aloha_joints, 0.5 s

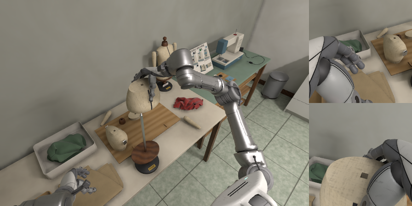R joints 108 56 -46 98 87 -88 84, 622 -61 570, 10 49 -86, 99 -6 8, 104, tips 8 -14 131, 25 107 135, 7 110 135, -12 108 131. L joints 74 100 -45 107 -70 66 -138, 522 301 363, 0 -42 -91, -100 -1 0, 61, tips 12 -13 134, 25 -89 135, 7 -89 136, -11 -44 71. Torso joints 610. Base. Camera 116 278 1063, 56 -46 -69, -65 -76 -3
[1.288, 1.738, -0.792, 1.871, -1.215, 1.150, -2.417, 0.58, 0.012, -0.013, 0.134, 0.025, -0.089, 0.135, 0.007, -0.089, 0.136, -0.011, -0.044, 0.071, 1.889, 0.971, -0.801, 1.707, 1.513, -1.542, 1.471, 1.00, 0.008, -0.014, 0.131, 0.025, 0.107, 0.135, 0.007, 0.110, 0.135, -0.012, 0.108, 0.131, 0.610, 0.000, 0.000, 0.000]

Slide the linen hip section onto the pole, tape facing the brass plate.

[1.291, 1.736, -0.791, 1.870, -1.216, 1.153, -2.414, 0.59, 0.013, -0.012, 0.133, 0.025, -0.089, 0.135, 0.006, -0.090, 0.135, -0.011, -0.044, 0.072, 1.919, 0.934, -0.812, 1.778, 1.508, -1.557, 1.585, 0.88, 0.009, -0.005, 0.133, 0.024, 0.100, 0.136, 0.007, 0.102, 0.136, -0.011, 0.102, 0.131, 0.609, 0.000, 0.000, 0.000]
